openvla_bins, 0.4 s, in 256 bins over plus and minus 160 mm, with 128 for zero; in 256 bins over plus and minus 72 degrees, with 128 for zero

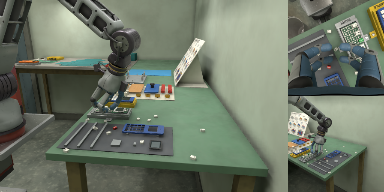R -140 43 728, -34 81 47, 50 -27 82, 16, tips 18 -16 131, 18 16 131, -18 16 131, -18 -16 131. Base. Camera 1141, 0 -95 -31

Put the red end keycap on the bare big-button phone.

147 149 104 125 150 131 33 128 128 128 128 128 128 128 128 128 128 128 128 128 128 128
